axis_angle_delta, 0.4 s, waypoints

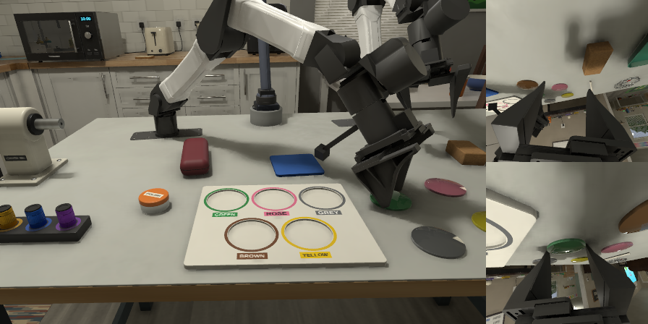R 495 117 833, 46 42 -78, -67 74 0, 64. L 315 309 909, 54 -5 -84, 46 85 25, 75. Camera 914 -179 1102, -91 10 -41, 12 99 -3

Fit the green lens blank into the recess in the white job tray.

right position: -2.4 -4.8 4.9; rotation: -0.09 0.06 -0.99 7.1; gripper: 6.1
